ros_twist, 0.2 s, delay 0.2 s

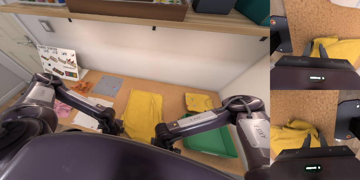R 244 -96 33, 29 0 -96, -96 -1 -29, 29. L 252 161 33, 29 0 -96, 96 1 29, 29. Base. Camera 125 20 711, 57 15 -81, 26 -97 0

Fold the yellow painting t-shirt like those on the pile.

right_twist: {linear: {x: -0.009, y: 0.000, z: 0.035}, angular: {x: -0.01, y: 0.03, z: 0.00}}
right_gripper: {position: 0.029}
left_twist: {linear: {x: -0.011, y: 0.001, z: 0.036}, angular: {x: -0.01, y: 0.04, z: 0.00}}
left_gripper: {position: 0.029}
cmd_vel: {linear: {x: 0.000, y: 0.000}, angular: {z: 0.00}}
